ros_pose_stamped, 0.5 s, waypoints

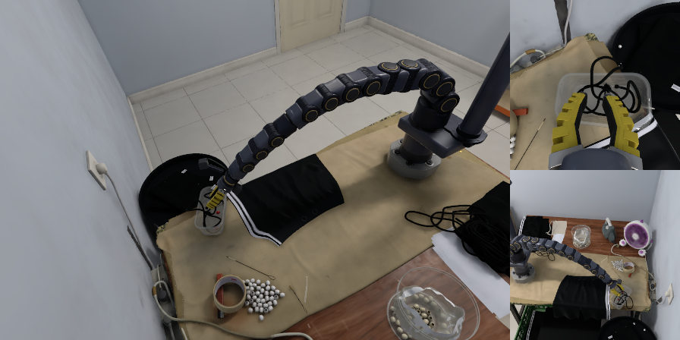R 692 -136 92, 67 -14 -73, -46 -84 -27, 24. Camera 740 438 802, -22 -64 -74, -89 43 -11
pose: {position: {x: 0.6915, y: -0.1360, z: 0.0921}, orientation: {x: -0.887, y: 0.276, z: -0.369, w: 0.038}}
gripper: {position: 0.0236}

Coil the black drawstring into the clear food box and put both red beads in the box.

pose: {position: {x: 0.6973, y: -0.1285, z: 0.0891}, orientation: {x: -0.885, y: 0.278, z: -0.369, w: 0.046}}
gripper: {position: 0.0219}
